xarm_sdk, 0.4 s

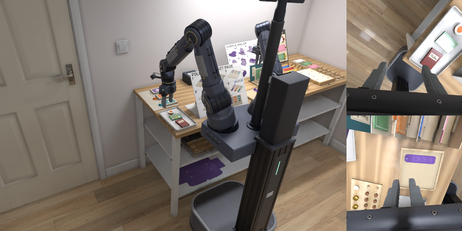R 498 -527 222, 0 1 -100, -97 -25 0, 17. L 331 325 201, 0 0 -100, 54 -84 0, 65. Base. Camera -813 955 945, 73 -43 -53, -49 -87 2
right.set_servo_cartesian([498.2, -526.8, 222.1, 180.0, 0.3, -75.8])
right.set_gripper_position(132)
left.set_servo_cartesian([331.3, 324.7, 201.2, -179.9, 0.0, 32.7])
left.set_gripper_position(505)
base.move(0.0, 0.0, 0.0)

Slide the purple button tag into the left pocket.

right.set_servo_cartesian([492.3, -537.6, 142.5, 179.6, 0.0, -84.9])
left.set_servo_cartesian([331.8, 324.9, 200.9, -179.8, -0.1, 32.7])
base.move(-0.1, -0.1, 0.0)
